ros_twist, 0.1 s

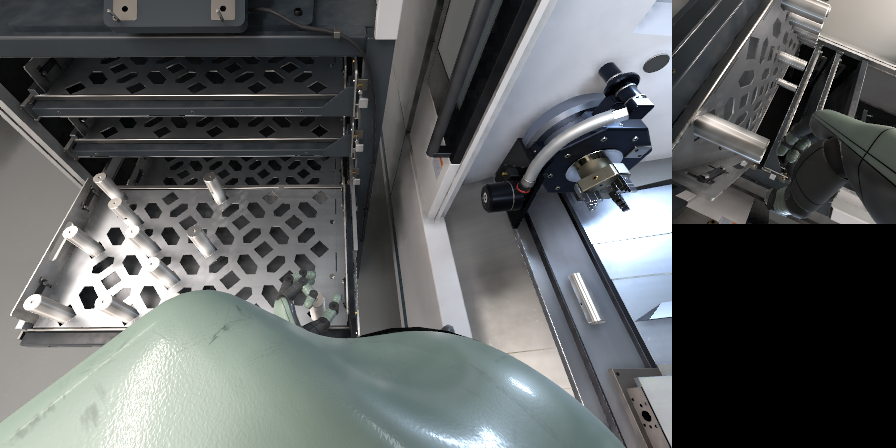R 229 242 174, 95 14 -27, -13 99 3, 53, tips 19 20 149, 31 92 150, 8 92 150, -13 49 80. Base. Head 45 57. Camera 79 49 811, 38 38 -84, 71 -71 0

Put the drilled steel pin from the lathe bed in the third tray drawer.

twist: {linear: {x: 0.110, y: -0.023, z: 0.018}, angular: {x: 0.18, y: 0.17, z: -0.64}}
gripper: {position: 0.053}
thumb: {thumb_x: 0.000, thumb_y: 0.000, thumb_z: 0.000}
index: {index_x: 0.000, index_y: 0.000, index_z: 0.000}
middle: {middle_x: 0.000, middle_y: 0.000, middle_z: 0.000}
ring: {ring_x: 0.000, ring_y: 0.000, ring_z: 0.000}
cmd_vel: {linear: {x: 0.000, y: 0.000}, angular: {z: 0.00}}
head: {pan: 0.00, tilt: 0.00}
